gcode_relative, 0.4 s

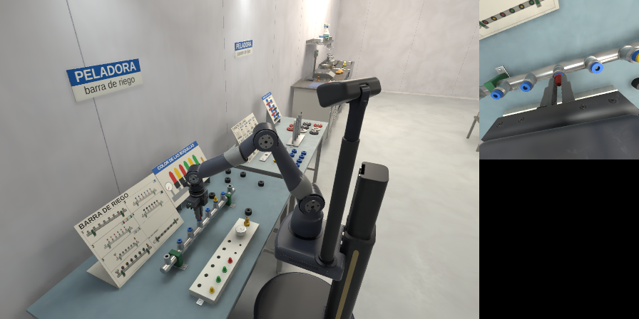R 515 212 126, 0 0 -100, 0 -100 0, 12. Base. Camera -69 985 925, 38 -80 -47, -90 -43 -1

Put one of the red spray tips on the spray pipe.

G91 G1 X0.0 Y0.0 Z0.0 A0.0 B0.0 C0.0 S28.7
